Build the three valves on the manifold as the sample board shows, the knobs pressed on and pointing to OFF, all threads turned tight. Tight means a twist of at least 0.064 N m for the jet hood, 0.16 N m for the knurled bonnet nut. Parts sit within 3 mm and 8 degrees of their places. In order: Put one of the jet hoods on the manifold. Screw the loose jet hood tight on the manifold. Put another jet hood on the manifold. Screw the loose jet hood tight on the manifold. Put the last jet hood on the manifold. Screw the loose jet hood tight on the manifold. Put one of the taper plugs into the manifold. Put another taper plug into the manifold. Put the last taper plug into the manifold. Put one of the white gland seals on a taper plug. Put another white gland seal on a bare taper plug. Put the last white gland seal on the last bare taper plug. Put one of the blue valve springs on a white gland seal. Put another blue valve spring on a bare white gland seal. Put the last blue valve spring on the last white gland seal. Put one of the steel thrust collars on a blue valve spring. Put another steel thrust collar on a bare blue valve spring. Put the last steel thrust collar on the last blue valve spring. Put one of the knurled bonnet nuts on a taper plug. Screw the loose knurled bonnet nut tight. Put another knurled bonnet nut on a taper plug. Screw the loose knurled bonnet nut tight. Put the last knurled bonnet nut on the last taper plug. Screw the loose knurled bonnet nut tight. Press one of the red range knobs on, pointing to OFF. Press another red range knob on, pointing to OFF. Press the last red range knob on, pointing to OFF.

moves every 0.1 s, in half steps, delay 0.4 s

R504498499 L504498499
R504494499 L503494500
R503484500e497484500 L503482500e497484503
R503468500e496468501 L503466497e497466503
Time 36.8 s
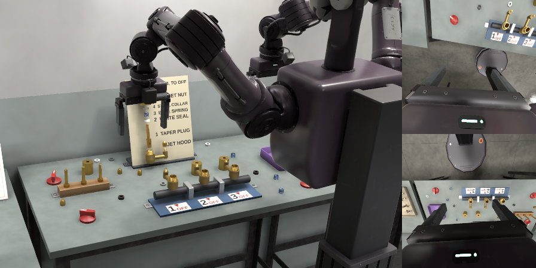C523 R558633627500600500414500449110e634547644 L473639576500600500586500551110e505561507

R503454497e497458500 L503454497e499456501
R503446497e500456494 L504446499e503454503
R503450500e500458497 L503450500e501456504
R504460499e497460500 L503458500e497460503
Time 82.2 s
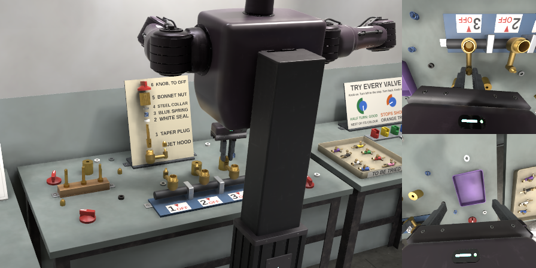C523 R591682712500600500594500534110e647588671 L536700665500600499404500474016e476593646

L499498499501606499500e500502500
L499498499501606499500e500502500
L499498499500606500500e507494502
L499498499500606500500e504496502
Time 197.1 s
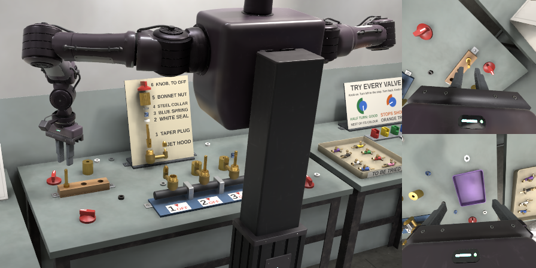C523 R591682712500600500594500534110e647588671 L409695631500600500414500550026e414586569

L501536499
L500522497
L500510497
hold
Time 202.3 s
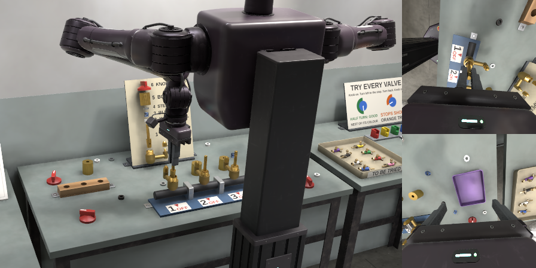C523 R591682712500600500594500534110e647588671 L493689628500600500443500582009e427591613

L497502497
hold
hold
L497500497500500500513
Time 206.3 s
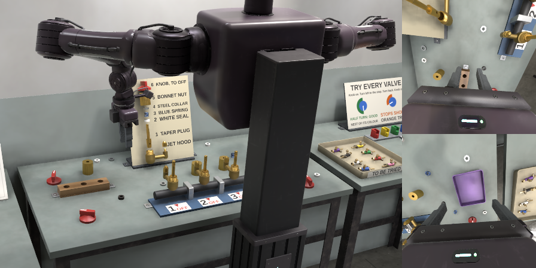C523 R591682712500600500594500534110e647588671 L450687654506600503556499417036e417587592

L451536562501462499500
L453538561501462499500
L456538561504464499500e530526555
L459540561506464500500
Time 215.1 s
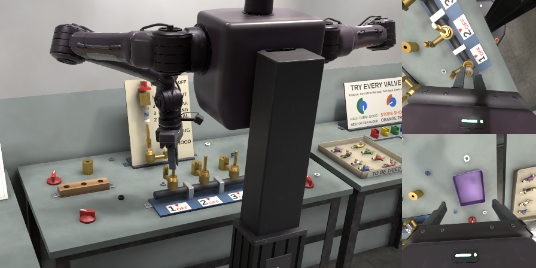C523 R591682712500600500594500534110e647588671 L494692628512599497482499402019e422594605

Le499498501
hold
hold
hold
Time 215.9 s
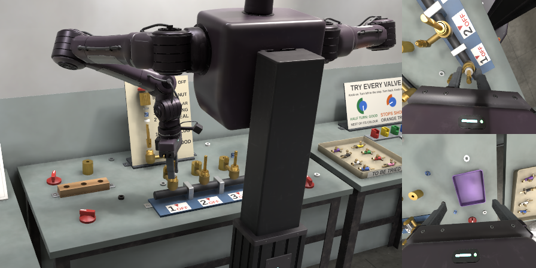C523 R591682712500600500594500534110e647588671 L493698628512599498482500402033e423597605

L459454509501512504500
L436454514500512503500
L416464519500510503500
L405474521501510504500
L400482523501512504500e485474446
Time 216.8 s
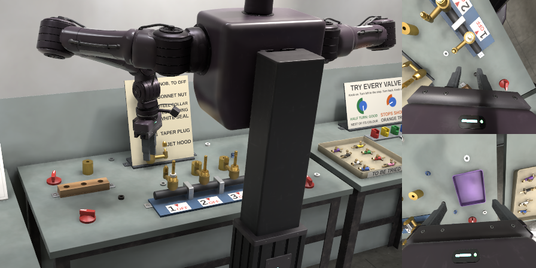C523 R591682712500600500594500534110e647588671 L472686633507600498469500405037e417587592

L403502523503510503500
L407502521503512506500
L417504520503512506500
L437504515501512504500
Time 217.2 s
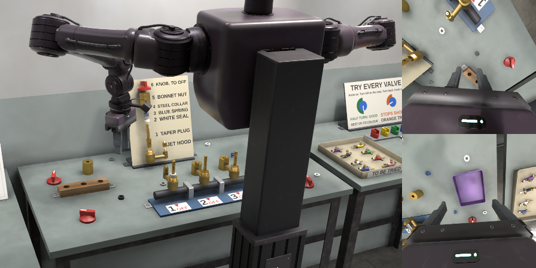C523 R591682712500600500594500534110e647588671 L449685639504600498461500408037e415583583

L457502510501510504500
L480500505503506503500
hold
hold
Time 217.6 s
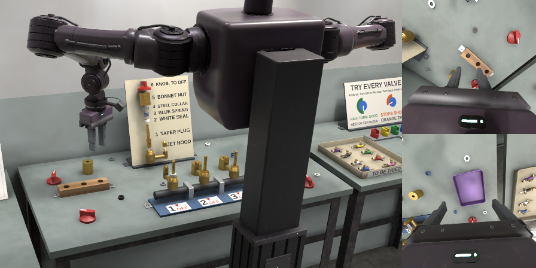C523 R591682712500600500594500534110e647588671 L430686644501600499453500412037e415583580

hold
L500500497
R500498497500524500500
R500498497500566500500
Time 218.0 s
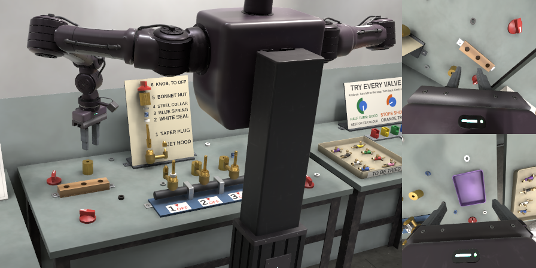C523 R591682712500600500594500534110e647588671 L426686645500600500449500414037e415583580

R500498497500594500500
R501500499500604500500
R497498500500590500460
R490494501499560501460
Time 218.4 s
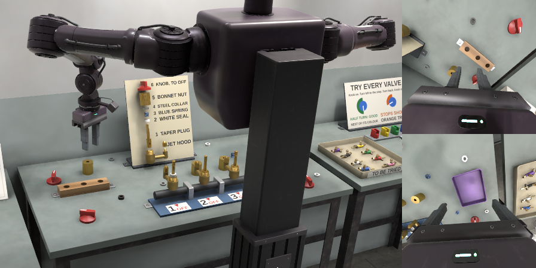C523 R591682712500600500598500521110e647588671 L426686645500600500449500414037e415583580

R481494504497542503460
R474496508497536503500
R469502510497536503460
R461506512497536503460e471498530
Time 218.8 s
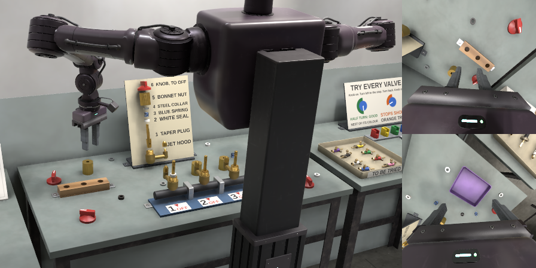C523 R591681712500600499589500454110e647589671 L426686645500600500449500414037e415583580

R457510513498534504463e465500533 Le502494511
R454510516498534504500e465508530
R451514516498536504500
R451514518498536504500
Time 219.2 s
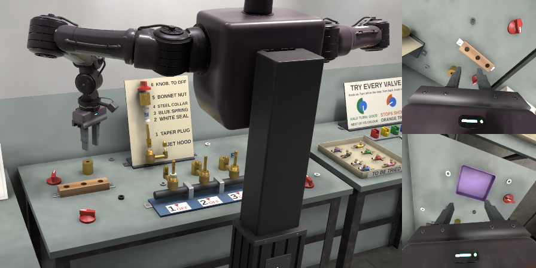C523 R583682715497600497569500428058e642589676 L426686645500600500449500414037e415583580

R453516517498536504500
R450516517498534504500
R451516516498534504500
R453516517500536506500
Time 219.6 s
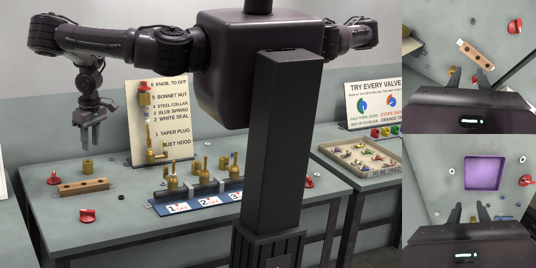C523 R573685719493600497547500412036e635591682 L426686645500600500449500414037e415582580

R453516517500536506500
R451516518500534506500
R453518517500534506500
R454518518501536504500
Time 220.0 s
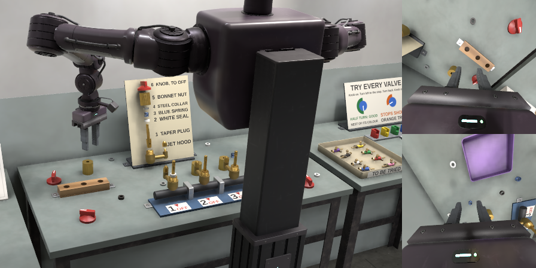C523 R563688723490599498525500403036e629594686 L426686645500600500449500414037e415582580

R454518518501536504500
R454520518501536504500
R454520518501536504500
R454520518501534504500
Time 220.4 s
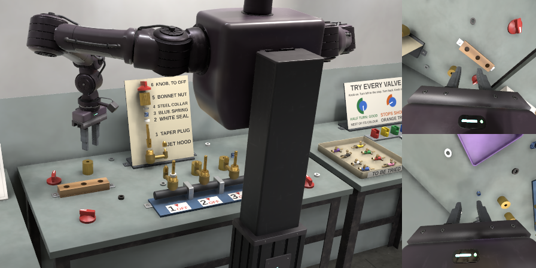C523 R552693727486599500498500400036e622598689 L426686645500600500449500414037e415582580

R454522518501534504500e452516510
R450522520503536506500
R446526524503528503500
R437536526501512501500
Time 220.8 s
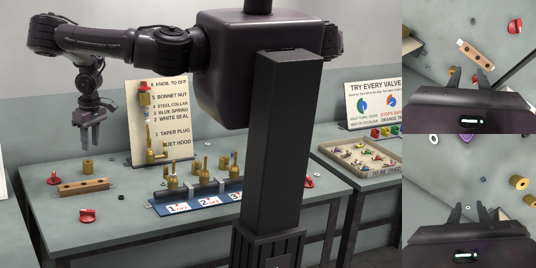C523 R541698732483598506468500405036e612604691 L426686645500600500449500414037e415582580

R441538522
R459532514
R479520506
hold
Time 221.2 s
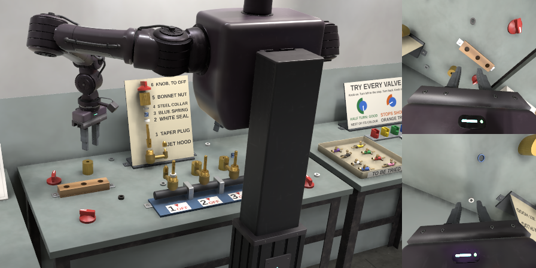C523 R530704737483598510450500413036e603607693 L426686645500600500449500414037e415582580

hold
hold
hold
R501500499
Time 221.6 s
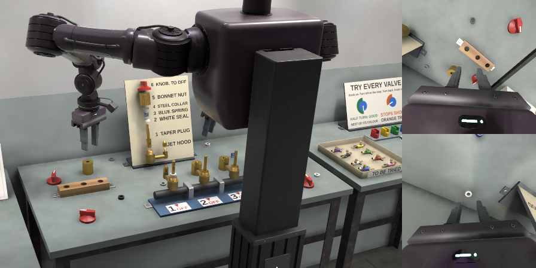C523 R521710740483598510450500413036e589611692 L426686645500600500449500414037e415582580

R501502499
R504516496
R507532496500502500500
R506540497
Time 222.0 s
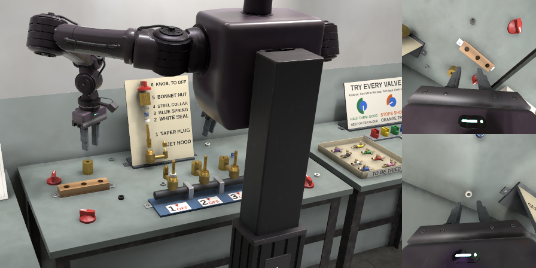C523 R522710740482598510450500413036e589611692 L426686645500600500449500414037e415582580

R503540500500500500500
R500532497
R501518499
R503508497
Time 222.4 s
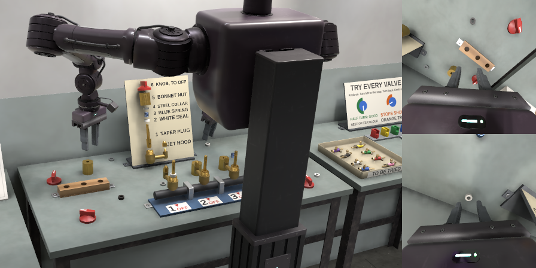C523 R522715740483598510450500414036e588613692 L426686645500600500449500414037e415582580

hold
R503498497
R503498497500500500479
hold
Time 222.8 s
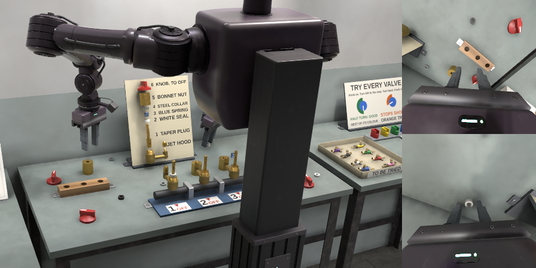C523 R522721740483598510450500413036e584616690 L426686645500600500449500414037e415582580

hold
hold
hold
hold
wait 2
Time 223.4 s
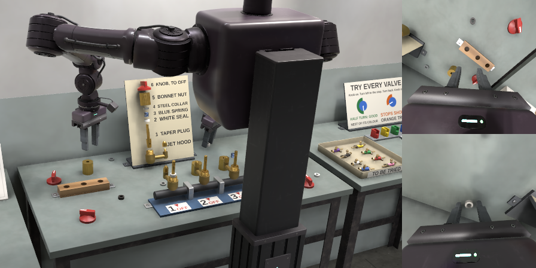C523 R522722740483598510450500413036e583617690 L426686645500600500449500414037e415582580

hold
hold
R504498499
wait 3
R503478489500498500500
R502458479
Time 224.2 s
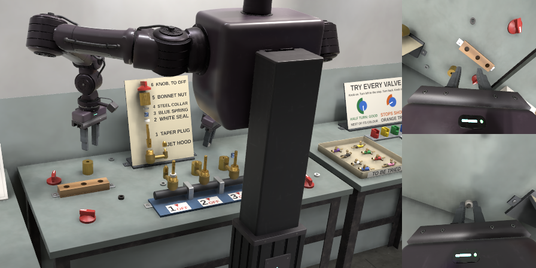C523 R522721740483598510450500413018e583617690 L426686645500600500449500414037e415582580

R501444458500496500500e544474511
R500440436500496500500e552474509
R501442419500496500500e549478506
R497448409499496501500
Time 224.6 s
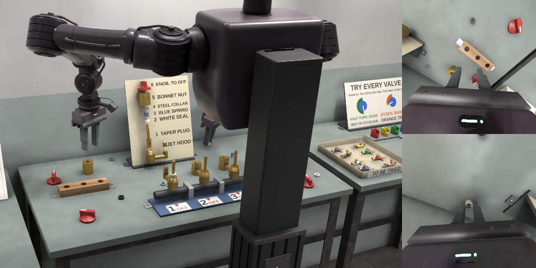C523 R522718739483598510451500413018e585616690 L426686645500600500449500414037e415582580

R496452405499494501500
R496456402
R496460402499496499500
R497464401499496499500
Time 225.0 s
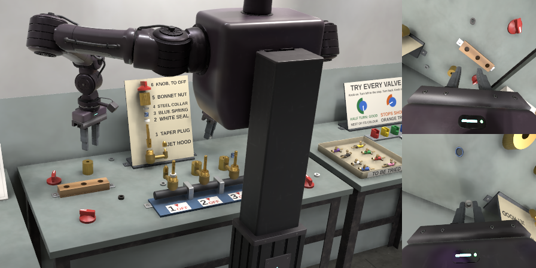C523 R522706724482598510453500412018e597610692 L426686645500600500449500414037e415582580

R497466401500496500500e499496501
R496468399500494500500e491496503
R496468399e480502502
R495470398500496500500e473492509
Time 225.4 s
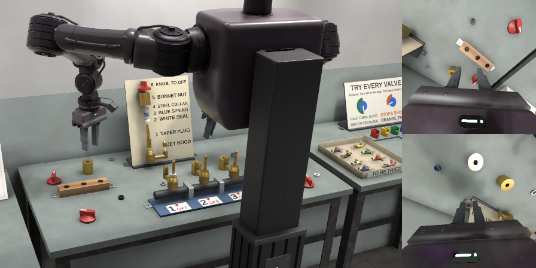C523 R520696700482598509456500410018e605609692 L426686645500600500449500414037e415582580

R495474398500496500500e457474516
R497474398499496499500e441456519
R497476398499496499500e426446518
R497480398500496500500e416454510
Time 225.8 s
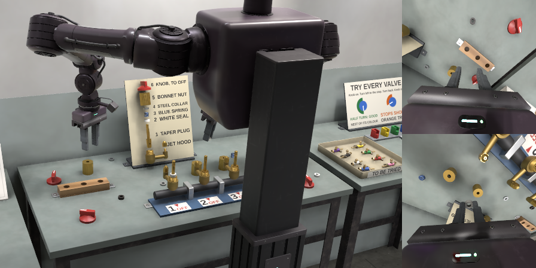C523 R519690681482598509459500409018e603609692 L426686645500600500449500414037e415582580

R497484404500496500500e409462500
R498488414497496500500e415464492
R501496434497496500500e432468490
R501504455500496500500
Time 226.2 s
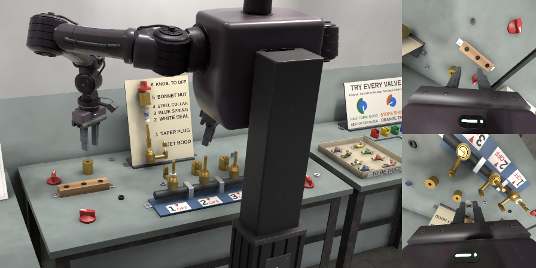C523 R518684659481598508462501408018e591600695 L426686645500600500449500414037e415582580

R501504477
hold
hold
hold
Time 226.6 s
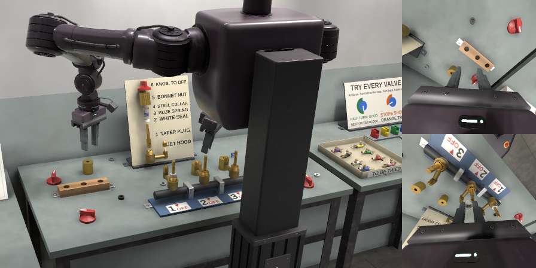C523 R517683642481598507465500406018e572592694 L426686645500600500449500414037e415582580

hold
hold
R501502499
R501504499
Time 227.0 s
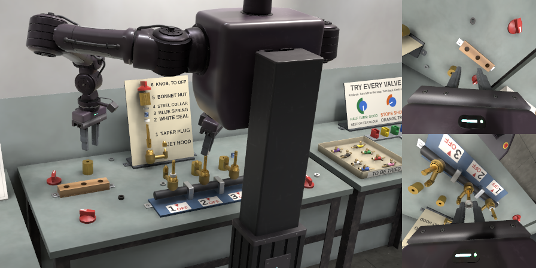C523 R517683640481598507465500406018e569593693 L426686645500600500449500414037e415582580

R503508500
R503508500
R503508500
R501506499
R501504499
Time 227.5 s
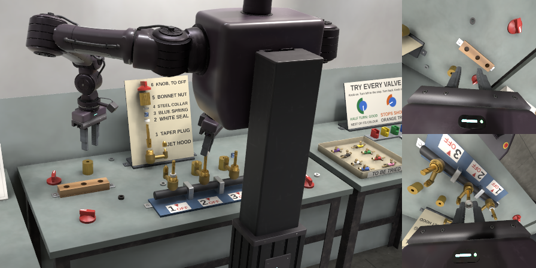C523 R517684640481598507466500406018e569593693 L426686645500600500449500414037e415582580

hold
hold
hold
R504508496
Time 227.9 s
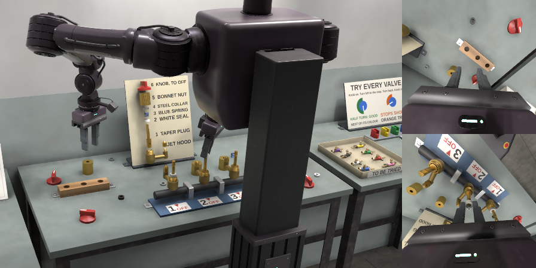C523 R517686640481598507465500406018e569594693 L426686645500600500449500414037e415582580

R504518496
R503528497
R503534500
R503534500
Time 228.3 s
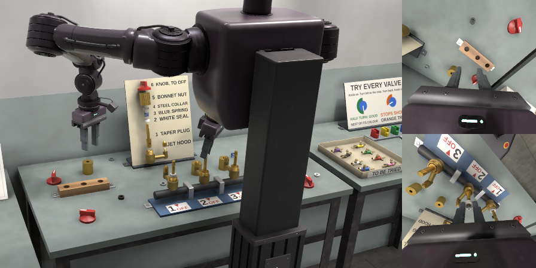C523 R517686640481598507466500406018e569595693 L426686645500600500449500414037e415582580

R503532500
R501526499
R501518499500500500515e500506500
Re499498501
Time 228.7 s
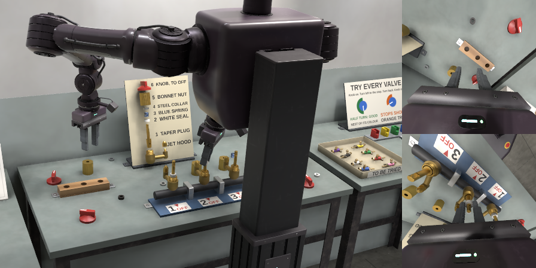C523 R517693640482598507466501406018e569599692 L426686645500600500449500414037e415582580

hold
hold
R504500499
hold
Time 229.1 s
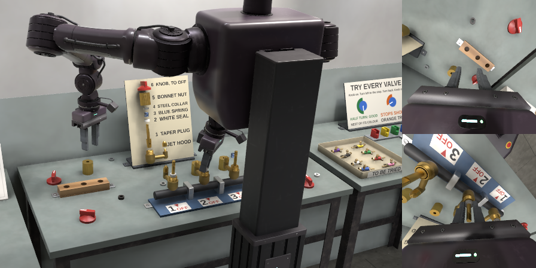C523 R517698640482598507466500406018e569602692 L426686645500600500449500414037e415582580

hold
hold
hold
R503474500499500499503
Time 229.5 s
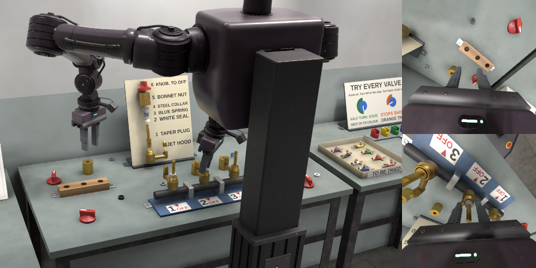C523 R517698640482598507466500406033e569602692 L426686645500600500449500414037e415582580

R506448503
R511426512499500499500
R518414522499500496500e526440516
R527414540e549430517
R537422553500500497500e570420513
R546436566499500496500e590420508
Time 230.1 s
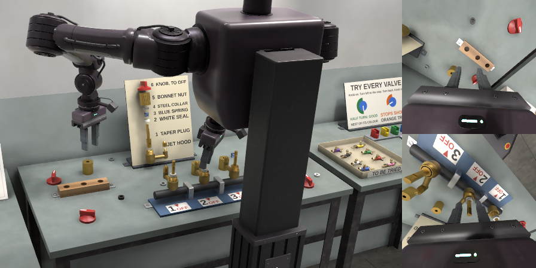C523 R517693641482598506466500406033e570599693 L426686645500600500449500414037e415582580

R554450575e613442500
R558464580499500496500e620470494
R563478581e619486484
R568492581499500496500e611496475
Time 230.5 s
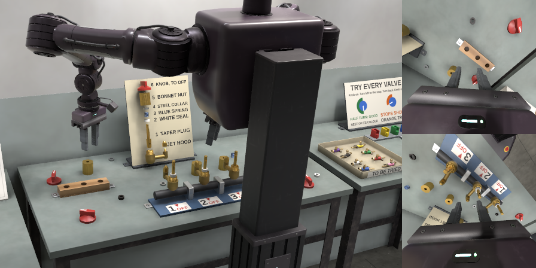C523 R523675649484599506466500406036e581584696 L426686645500600500449500414037e415582580

R571500578
R574506573500500497500
R580514567500500497500
R585522560499500496500
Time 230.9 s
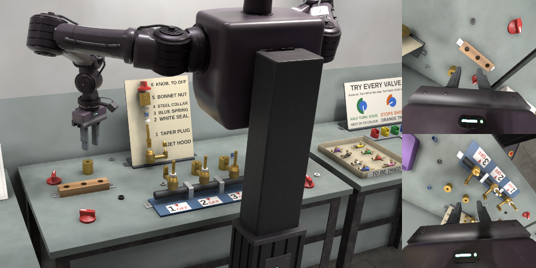C523 R537666669487599504466500406036e612575693 L426686645500600500449500414037e415582580

R586528553499500496500
R591534544500500494500 L501498499
R592536534
R594540524500500497500
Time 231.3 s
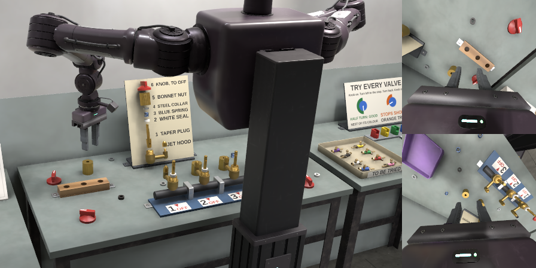C523 R551668683489599503466499406036e629578686 L426686645500600500449500414037e415582580

R596544514499500496500
R596546503
R594548494500500497500
R591550486500500497500
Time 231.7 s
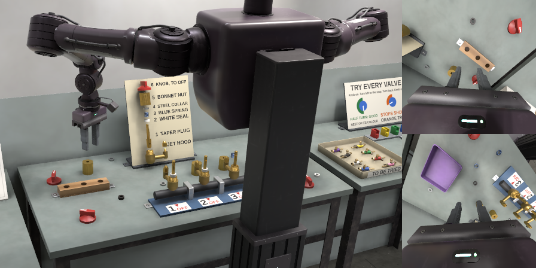C523 R573676694492600502466500406036e647584671 L426686645500600500449500414037e415582580

R588552480499500496500
R586554474
R582558470500500497500
R573560470499500496500
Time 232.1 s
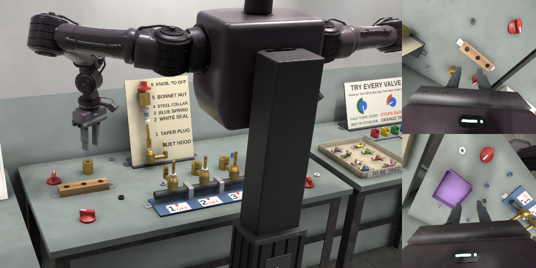C523 R592686695494600502466500406036e655587661 L426686645500600500449500414037e415582580

R562560472499500496500
R540552481502500496500
R520540489502500496500
R507522493
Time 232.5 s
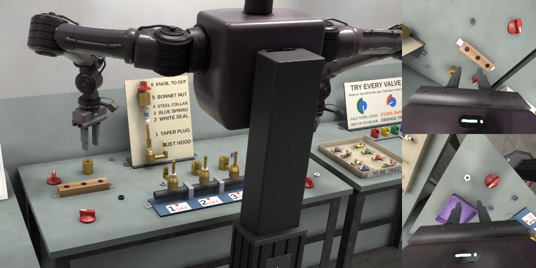C523 R611698690496600501466499406036e661588649 L426686645500600500449500414037e415582580

hold
hold
hold
hold
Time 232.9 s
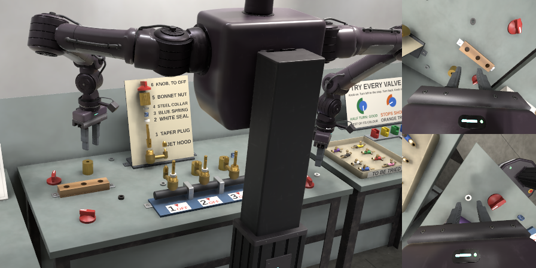C523 R620710686500600500466500406036e660588650 L426686645500600500449500414037e415582580

hold
R497498500
hold
R497498500
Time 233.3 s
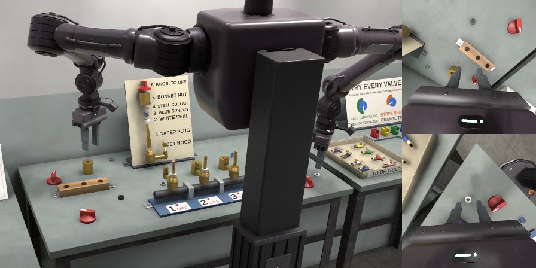C523 R621711686500600500466500406036e660588650 L426686645500600500449500414037e415582580

hold
hold
R501516499
R501534501
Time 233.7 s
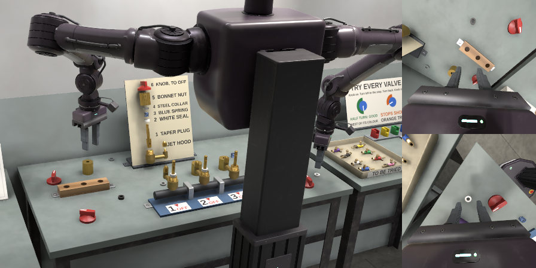C523 R620711686500600500466500406036e660588651 L426686645500600500449500414037e415582580

R500540503
R500538500
R501530499500500500500
R502520496
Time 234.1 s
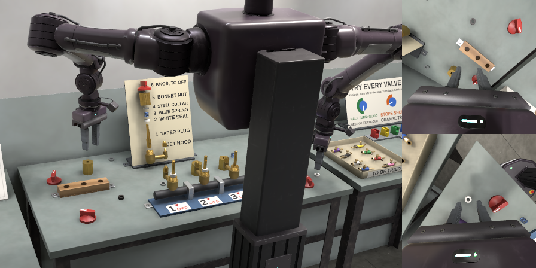C523 R620713686500600500466500406036e659588652 L426686645500600500449500414037e415582580

R500508497
hold
hold
R499498499500500500479
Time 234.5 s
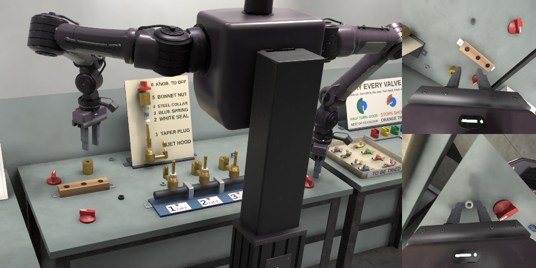C523 R620721687500600500466500406036e655590659 L426686645500600500449500414037e415582580

hold
hold
hold
hold
hold
